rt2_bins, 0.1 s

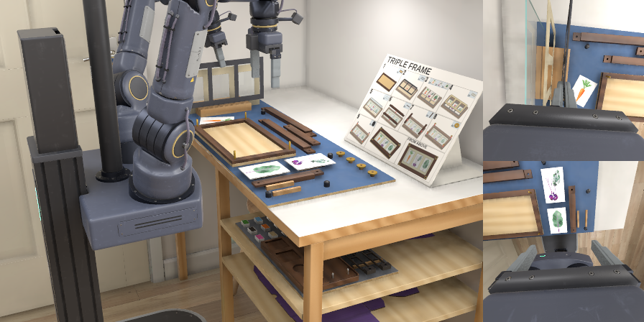R 369 -80 288, 0 0 -100, 0 -100 0, 110. L 487 551 192, 24 0 -97, 0 -100 0, 2. Camera -257 -1450 653, 35 86 -37, 92 -38 -3

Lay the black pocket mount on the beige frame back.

0 128 128 128 128 128 128 0 126 117 137 124 130 115 255
